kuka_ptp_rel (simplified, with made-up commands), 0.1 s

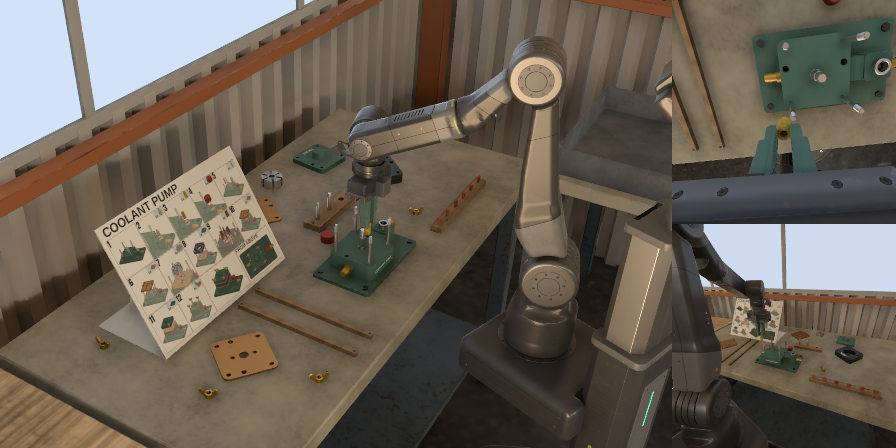R joints -35 18 95 0 67 18, 422 175 176, 0 0 -100, 28 -96 0, 14. Torso joints 444. Base. Camera -678 1226 1169, 63 -55 -55, -65 -76 1

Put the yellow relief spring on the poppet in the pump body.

PTP_REL {A1 3.48, A2 0.85, A3 -0.77, A4 0.36, A5 0.17, A6 -3.83}
GRIP(0.0)
